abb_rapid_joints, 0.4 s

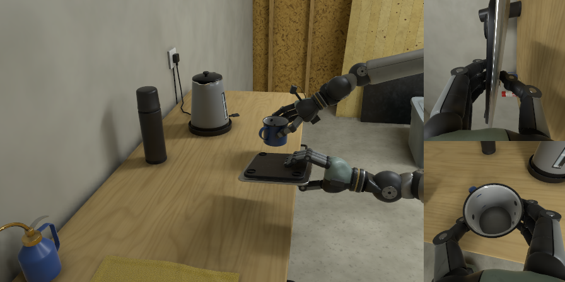R joints 55 6 -77 59 -23 -9 145, 676 180 99, 43 69 -58, 85 -53 0, 75, tips 0 -47 145, 23 43 147, 0 46 147, -23 43 147. L joints -28 4 -21 105 63 17 -3, 414 354 138, 76 65 10, -6 22 -97, 8, tips 0 16 143, 23 -10 146, 0 -10 147, -23 -10 146. Torso joints 908. Camera -198 916 632, 78 -43 -45, -50 -86 -5
T_ROB_R: MoveAbsJ [54.7,6.2,-77.5,58.8,-22.6,-9.4,145.3], vmax, fine, tool0;
T_ROB_R: g_MoveTo 75.4;
T_ROB_R: Set_thumb [0.0,-47.4,145.1];
T_ROB_R: Set_index [23.0,43.4,146.5];
T_ROB_R: Set_middle [0.0,45.7,146.6];
T_ROB_R: Set_ring [-23.0,42.7,146.6];
T_ROB_L: MoveAbsJ [-28.0,4.5,-20.7,104.7,63.5,17.1,-2.9], vmax, fine, tool0;
T_ROB_L: g_MoveTo 8.1;
T_ROB_L: Set_thumb [0.0,16.1,143.2];
T_ROB_L: Set_index [23.0,-9.7,146.4];
T_ROB_L: Set_middle [0.0,-9.7,146.5];
T_ROB_L: Set_ring [-23.0,-9.7,146.4];
Set_torso [908.4];

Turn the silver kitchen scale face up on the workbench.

T_ROB_R: MoveAbsJ [54.6,6.3,-77.4,59.0,-22.6,-9.5,145.3], vmax, fine, tool0;
T_ROB_R: g_MoveTo 60.4;
T_ROB_R: Set_thumb [0.0,-21.5,141.2];
T_ROB_R: Set_index [23.0,28.8,144.9];
T_ROB_R: Set_middle [0.0,31.0,145.7];
T_ROB_R: Set_ring [-23.0,28.2,144.8];
T_ROB_L: MoveAbsJ [-26.3,7.7,-24.5,103.7,68.6,15.3,-39.2], vmax, fine, tool0;
T_ROB_L: g_MoveTo 0.0;
T_ROB_L: Set_thumb [0.0,-2.5,135.0];
T_ROB_L: Set_index [23.0,3.2,140.5];
T_ROB_L: Set_middle [0.0,2.9,140.8];
T_ROB_L: Set_ring [-23.0,2.8,140.8];
